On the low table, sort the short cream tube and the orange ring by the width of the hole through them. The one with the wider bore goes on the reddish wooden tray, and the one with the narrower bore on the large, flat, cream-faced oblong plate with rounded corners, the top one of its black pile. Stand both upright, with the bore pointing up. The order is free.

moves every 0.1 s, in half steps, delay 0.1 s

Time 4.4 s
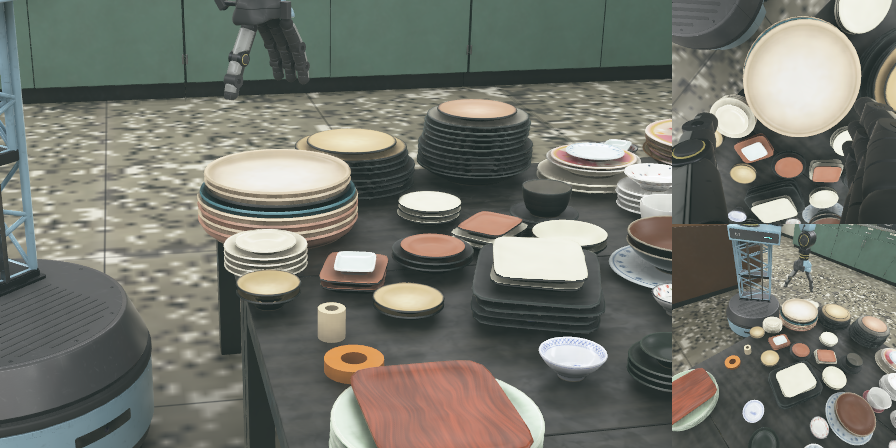C520 R468622765500600500556500583152t500408676i530590678m500590678r470590678e433443751

hold
R502500492t500503500i500497500m500497500r500497500
R505502480t500507500i500493500m500493500r500493500
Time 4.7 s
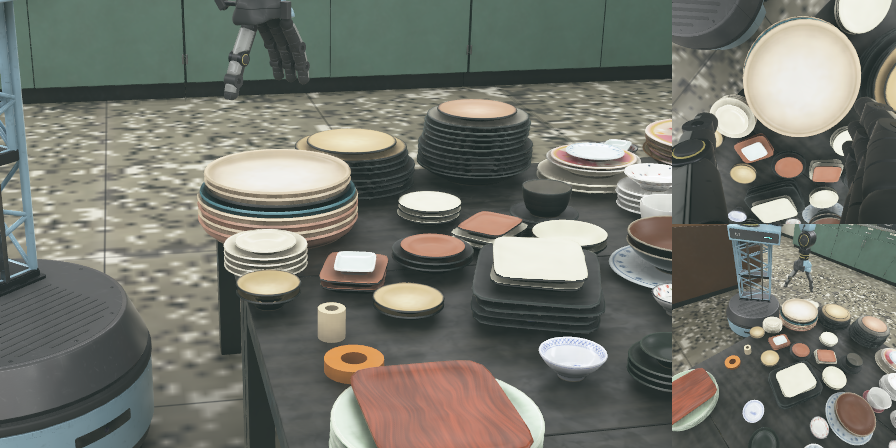C520 R468622765500600500556500583152t500408676i530590678m500590678r470590678e433443751

R510502458t500510500i500490500m500490500r500490500
R516504436499500497500t500510499i500490499m500490499r500490499
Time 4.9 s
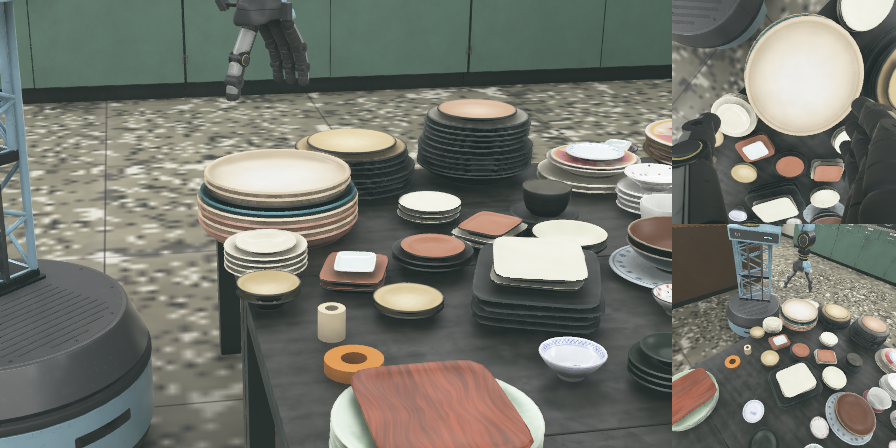C520 R469622763500600500556500583149t500413677i530585679m500585679r470585679e434443750

R523504413t500509499i500490499m500490499r500490499
R526506401499498497500t500508500i500490500m500490500r500490500
